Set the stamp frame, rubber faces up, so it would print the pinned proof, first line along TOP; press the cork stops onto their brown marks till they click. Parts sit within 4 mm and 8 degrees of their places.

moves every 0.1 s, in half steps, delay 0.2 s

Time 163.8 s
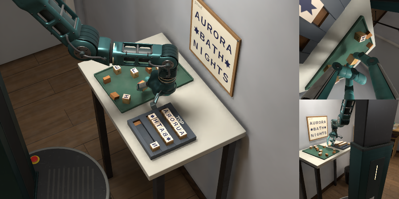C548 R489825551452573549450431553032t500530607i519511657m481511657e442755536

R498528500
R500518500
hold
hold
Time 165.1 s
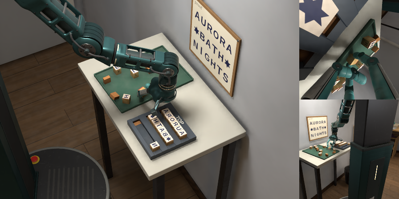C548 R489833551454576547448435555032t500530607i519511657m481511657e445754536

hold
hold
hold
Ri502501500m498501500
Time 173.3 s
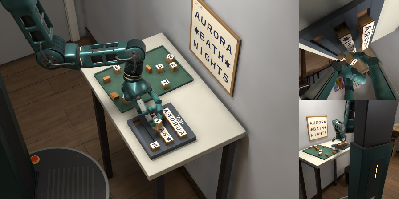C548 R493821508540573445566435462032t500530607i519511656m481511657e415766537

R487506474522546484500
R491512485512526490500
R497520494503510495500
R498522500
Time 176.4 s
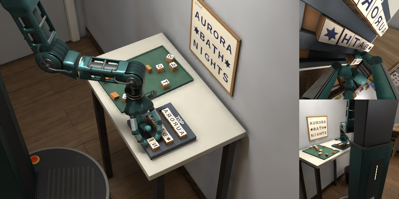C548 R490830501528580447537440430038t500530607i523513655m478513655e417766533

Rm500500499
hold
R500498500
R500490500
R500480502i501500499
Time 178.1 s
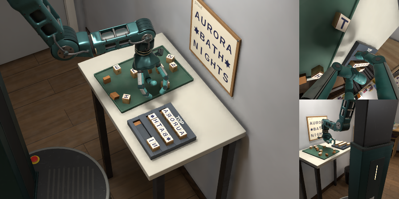C548 R496824553523584451537446424039t500529607i524514652m477513653e428762549

R515502619507502503500
R512504605507502503500
R508508572
R505510538
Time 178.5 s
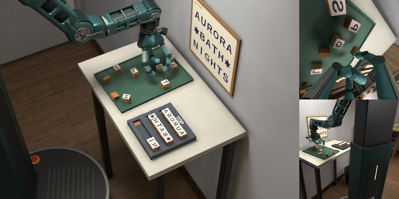C548 R499824578520586453535449422039t500530607i524514652m477513653e436756559

R502508514
hold
hold
R500508500504500499500
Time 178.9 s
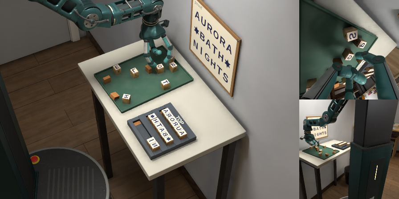C548 R500826588519587455536451421039t500529607i524514652m477513653e441751566

R498518500
R498522500
R500518500
R500512500
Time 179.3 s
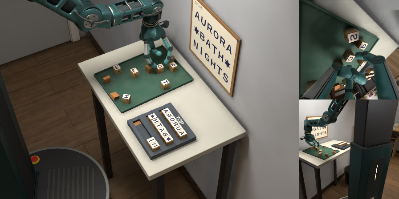C548 R500829588520588456535452420039t500530607i524514652m477513653e441750566

R500508500
R500504500
hold
hold
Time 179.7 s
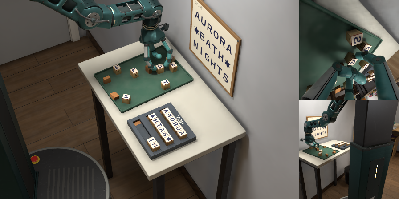C548 R500831588520588456535452420039t500530607i524514652m477513653e442750566

hold
Ri491495501m509495500
Ri492495501m508495501
Ri492495501m509495501
Ri491495500m509495500
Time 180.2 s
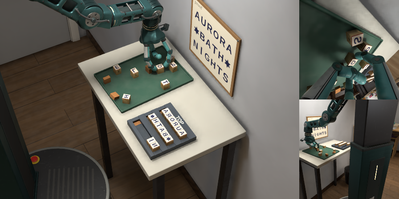C548 R500831588520588456535452420035t500529607i521512653m480512653e442750566

Ri490494500m511494499
Ri489494498m512493497
Ri488493496
hold
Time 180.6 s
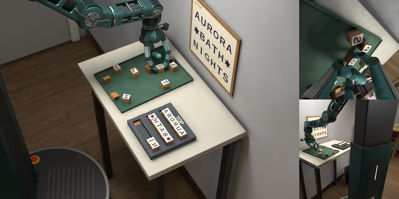C548 R500831589520588456535452420032t500530607i519511657m481511657e442750566

hold
hold
R500494498
R500482498
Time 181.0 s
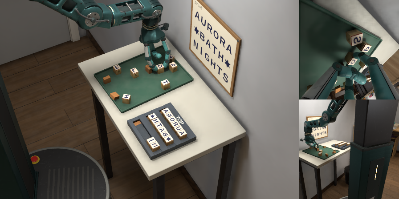C548 R500831589520588456535452420032t500530607i519511657m481511657e442750566

R501468496
R498458490
R494462465500498500500
R489472435
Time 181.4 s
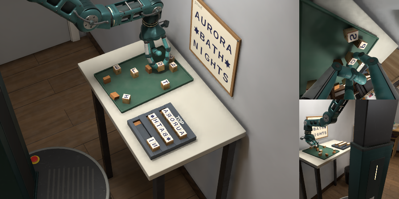C548 R500825588520588457535452420032t500530607i519511657m481511657e440752564

R485486405500498500500
R484496383500498502500
R482500373
R482500373500498500500
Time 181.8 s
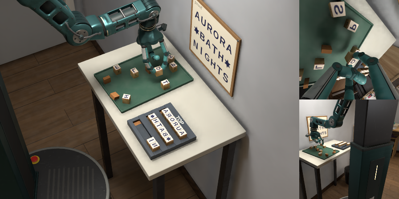C548 R497821572521588458537453420032t500530607i519511657m481511657e434758556

R482500373
R480500374498498500500
R482500373498498500500
R482502373498498500500
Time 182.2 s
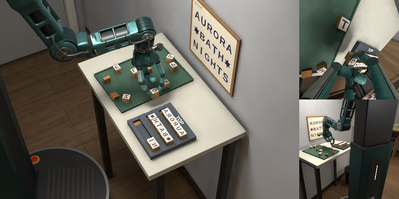C548 R494821545521589459538454420032t500530607i519511657m481511657e424764543

R482502375498498502500
R484500383498498502500
R486500409
R491502439
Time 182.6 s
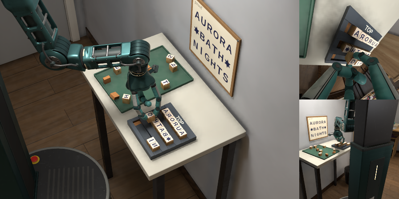C548 R490821518521589460540455421032t500530607i519511657m481511657e419765536

R496510468498500500500
R498520488
R500522498
R500518500500500500500
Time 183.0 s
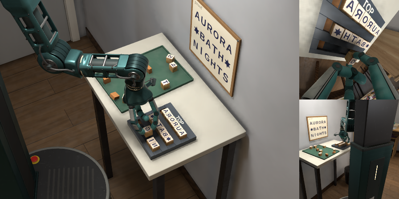C548 R488822506521589460541454421032t500529607i519511657m481511657e419765532

R502510502
R500504500
hold
hold
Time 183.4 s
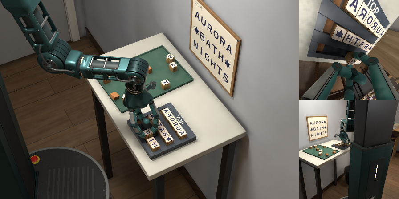C548 R488826506521589460541454421032t500530607i519511657m481511657e419765532

R500502500498498500500
R500506498496498501500
R500510498
R502510498
R502510498
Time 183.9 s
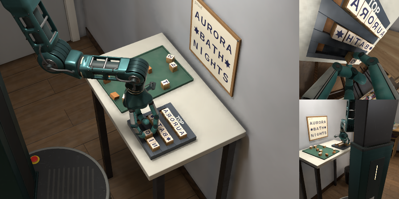C548 R488826506521588458541453422032t500530607i519511657m481511657e419765532

R501508496
R501506496
R502504498
hold
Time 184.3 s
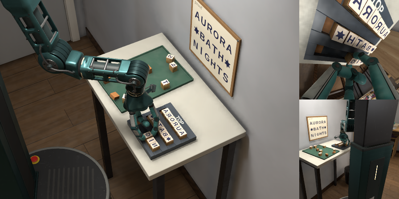C548 R488829505521588458542453422032t500530607i519511657m481511657e419765532

R500502500
hold
hold
hold
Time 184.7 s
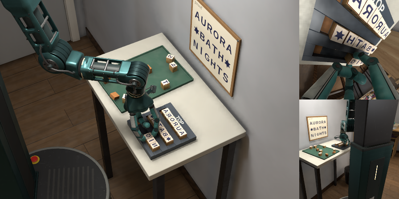C548 R488829505521588458542453422032t500530607i519511657m481511657e420765532

hold
Ri502501500m498501500
Ri504502500m496502500
Ri505503500m495503500
hold
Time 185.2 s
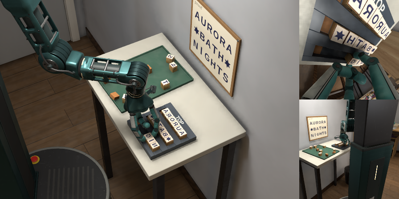C548 R488829505521588458542453422034t500530607i520511657m480511657e420765532

Ri501501499m499501499
Ri500500498m500500498
Ri500500497m499500497
hold
Ri501500498m499500498
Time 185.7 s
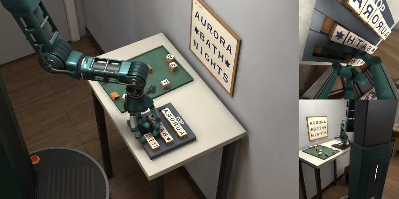C548 R488829505521588458541453422038t500530607i523513656m477513656e420765532

hold
Rm500500499
Ri500500499
hold
R500492500
R500482502
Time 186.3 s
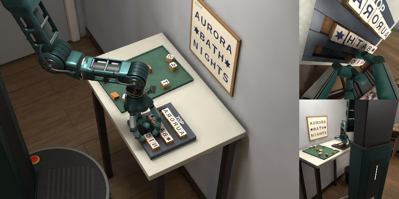C548 R488829505521588458541453422039t500530607i523513653m477513653e420765532

R497476509500504500500
R493476519500510498500
R484484546500522500500
R474494574500534500500
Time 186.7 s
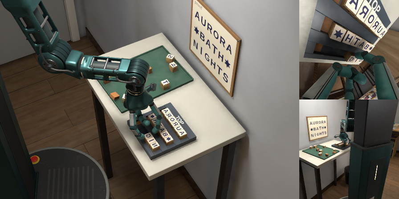C548 R488826505521588458541453422039t500530607i523513652m477513653e419765532

R468498595498544500500
R462500608498550500500
R463502612500554498500
R462502608500554498500
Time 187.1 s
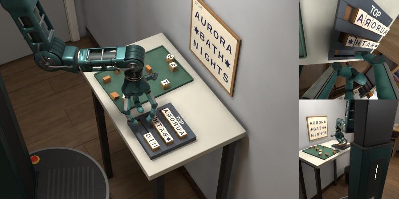C548 R483824519511588453521452415039t500530607i523513652m477513653e415766536

R466504595500548500500
R469508580502540500500
R481510554502528500500
R491510528502516500500
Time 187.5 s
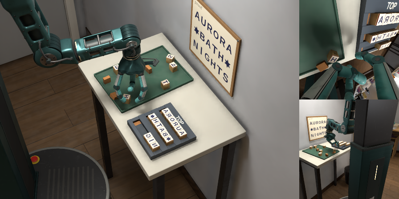C548 R474825544492587452485451414039t500530607i523513652m477513653e412767541

R498506511
hold
hold
R498510500500496500500
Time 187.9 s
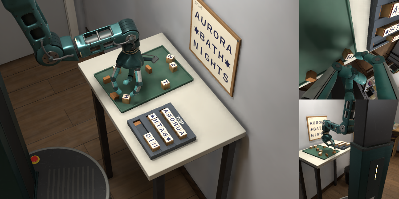C548 R471826550487587453476451416039t500529607i523513652m477513653e412767542

R498520502500494502500
R498524502
R500518502500498500500
R500512500
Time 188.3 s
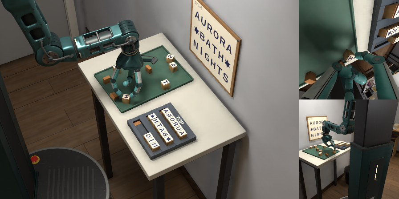C548 R471829551487587453478451415039t500530607i523513652m477513653e412767542

R500508500
R500504500
hold
hold
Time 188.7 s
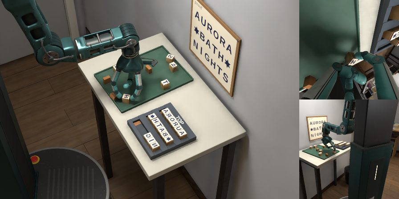C548 R471831551487587453479451415039t500529607i523513652m477513653e412767542

Ri492495502m509495501
hold
Ri491495500m510494500
Ri488493498m512493498
R500502500i486492496m514492496
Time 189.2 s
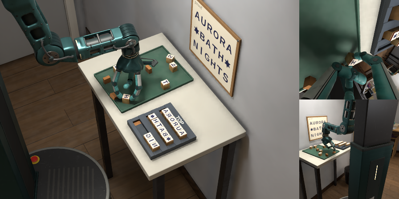C548 R471832551488587453479451415034t500530607i520511655m480511654e412767542

hold
hold
hold
hold
hold
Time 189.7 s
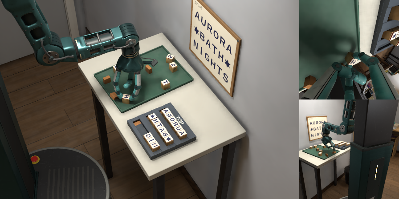C548 R471831551488587453479451415032t500530607i519511657m481511656e412767542

R500492498
R500480498
R502466498
R503458491500496500500
R511462470500484500500
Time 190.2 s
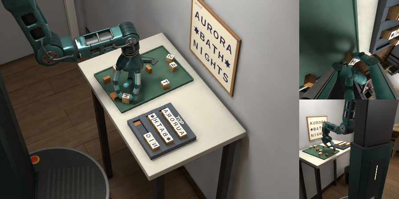C548 R471829551488587453479451415032t500530607i519511657m481511657e412767542

R518472442500468500500
R527486412500454500500
R536496390502444502500
R538500382502438502500
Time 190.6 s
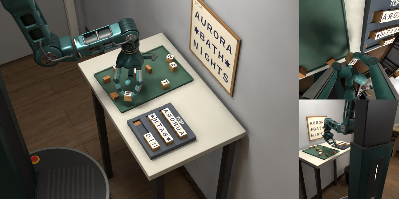C548 R475821542496588452493452413032t500530607i519511657m481511657e411767540

R539500386500438500500
R530500405498450500500
R522502431498464500500
R514512463498480500500
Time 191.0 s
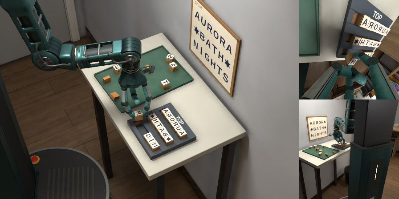C548 R483821517516589457531454417032t500530607i519511657m481511657e414767535

R506520487
R502522498
R500520500500500500500
hold
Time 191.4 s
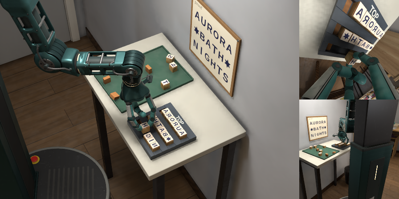C548 R486823510522588459541453422032t500529607i519511657m482511657e416766534

hold
R500500500
hold
hold
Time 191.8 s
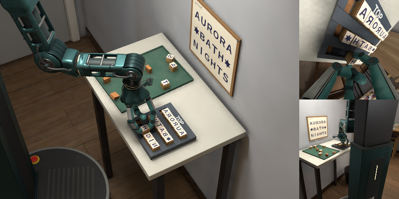C548 R486826510522588459541453422032t500530607i519511657m482511657e416766534

R498504500
R498508500498498502500
R500510498
R502510498500500500500
R502510498
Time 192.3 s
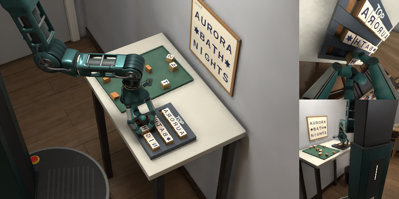C548 R485827510521588458542453422032t500530607i519511657m482511657e416766534

R502508498
R502506498
R500504498
R500502498
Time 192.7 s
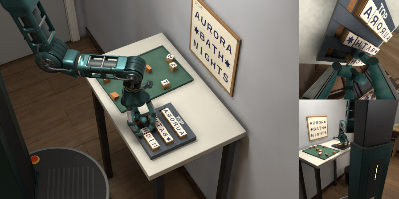C548 R486829510521588458542453422032t500530607i519511657m481511657e416766534

R500504500
hold
hold
hold
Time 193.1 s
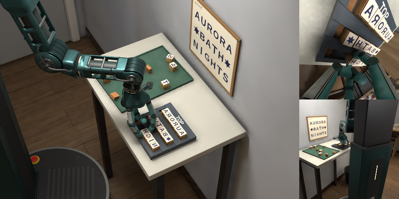C548 R486830509521588458542453422032t500530607i519511657m481511657e417766533

hold
Ri502501500m498501500
Ri504502500m496502500
Ri505503500m495503500
hold
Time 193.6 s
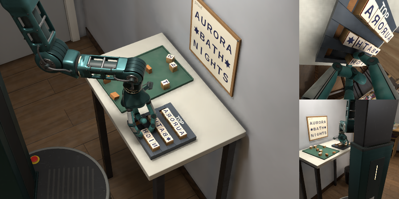C548 R486830509521588458542453422032t500529607i519511657m481511657e416766534

Ri501501499m499501499
Ri500500498m500500498
Ri500500497m500500497
hold
Ri501500498m499501498
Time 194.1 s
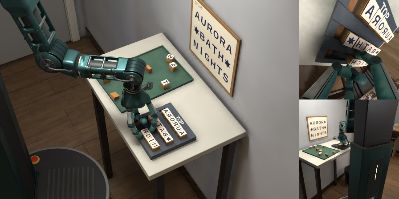C548 R486830510521588458542453422038t500530607i523513656m477513656e416766533

hold
hold
hold
R500490500
R500478502
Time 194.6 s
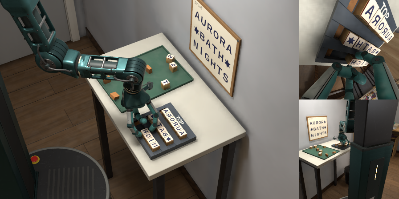C548 R486830510521588458542453422039t500530607i523513653m477514653e417766533

R505472515
R510474535
R522484567
R531494598498500498500
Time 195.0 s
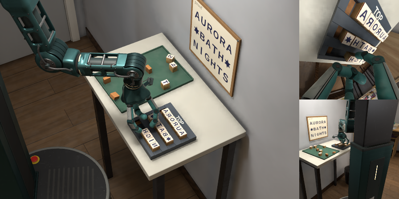C548 R487825513521588458542453422039t500530607i523513653m476514653e417766534

R539500617
R542500625500498498500
R542500627
R540502625
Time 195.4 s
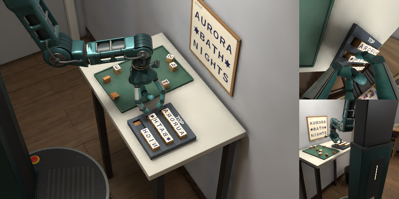C548 R493824533522588457542452423039t500530607i523513653m476514653e421765539

R537504617
R532506604
R523508571502498498500
R513510538
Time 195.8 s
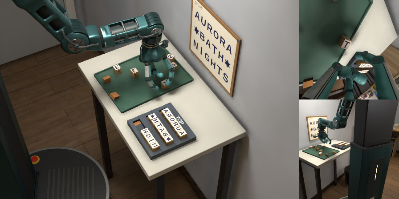C548 R502825560523587457542451424039t500530607i523513653m476514653e432760549

hold
R502502502
hold
R500500500
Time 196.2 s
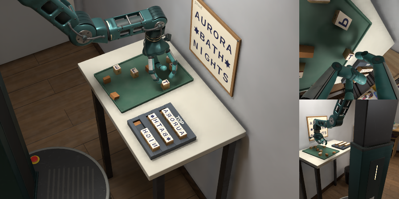C548 R504826567524587457542451424039t500530607i523513653m476514653e437756554

hold
R500510502
R500518502500500502500
R500520500
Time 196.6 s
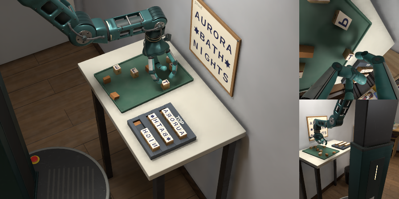C548 R504827567524587457542451424039t500530607i523513653m476514653e437757554

R500518500
R500514500
R500508500
hold
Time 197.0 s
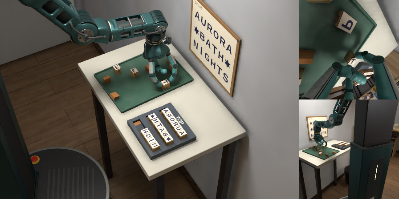C548 R504831567523588457543452424039t500529607i523513653m476514653e439756554

hold
hold
Ri491495501m509495501
hold
Ri490494500m509495500
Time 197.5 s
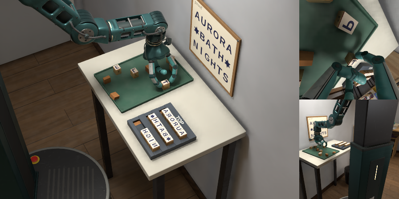C548 R504831567523588458543452423039t500530607i523513653m476514653e439755554

Ri488493498m512493498
R500502500i486492496m513493497
Rm513493496
hold
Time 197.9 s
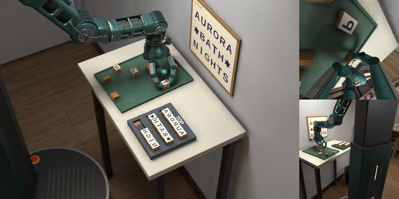C548 R504831567523588458543452424032t500530607i519511656m481511656e439755554

hold
hold
R500494500
R500480498
R499466496
